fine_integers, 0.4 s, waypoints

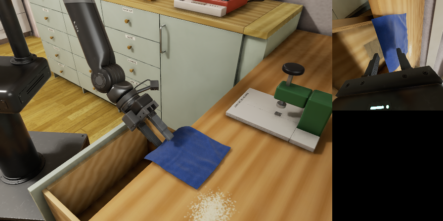R 253 688 765, 45 70 -56, 30 48 83, 50. Camera 741 732 1237, -79 -6 -61, -7 100 0
25267,68793,76490,7136,24653,12979,5012

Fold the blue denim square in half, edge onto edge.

25994,69848,77290,7141,24662,12970,2212
